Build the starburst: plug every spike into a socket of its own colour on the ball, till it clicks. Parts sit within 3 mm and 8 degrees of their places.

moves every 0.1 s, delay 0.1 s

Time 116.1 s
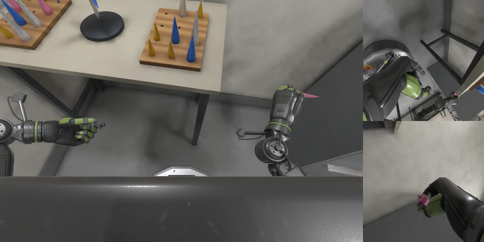C565 R591611328572538558482429568010t516532624i515569625m507545563r490543556l478542551e597611216 L434616304598495521499402482022t515479624i515427625m506456574r490459566l479461560e403608215 E500564

R501479501t499512497e500480500 L500479501e500480500
R501479501e500480500 L500479501e500480499
R500481501e500480500 L501480500e500480499
R500482501e500480500 L501481500e501480499
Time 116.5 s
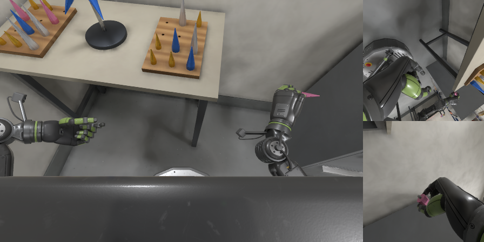C565 R591611328572538558482429568010t514532624i515568625m507545563r490543556l478542551e597612216 L434616304598495521499402482022t515479624i515427625m506456574r490459566l479461560e403609215 E500564

R500479500e500479499 L500479501e500480500
R500480500t502512496e500479499 L500480501e500480500
R501480501e500480500 L500480501e500480500
R501479501e500480500 L500479501e500480500
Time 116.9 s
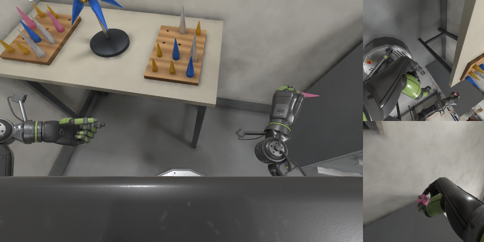C565 R591611328572538558482429568010t515532624i515568625m507545563r490543556l478542551e597611216 L434616304598495521499402482022t515479624i515427625m506456574r490459566l479461560e403608215 E500564

R500478501e500480500 L500478501e500480500
R500480501e500480500 L501479500e500480499
R500481501e500480500 L501480500e500480499
R500481501e500480500 L500481501e500480500
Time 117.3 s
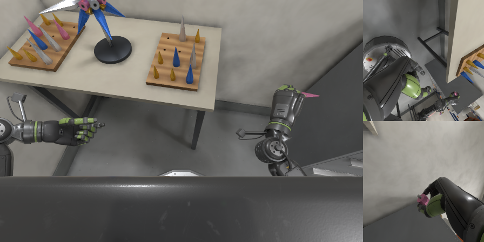C565 R591611328572538558482429568010t515532624i515568625m507545563r490543556l478542551e597612216 L434616304598495521499402482022t515479624i515427625m506456574r490459566l479461560e403609215 E500564

R500480501e500480500 L500480501e500480500
R501480501e500479499 L500479501e500480500
R501479500e500479499 L501479501e500479500
R500480500e500479500 L501480501e500480500
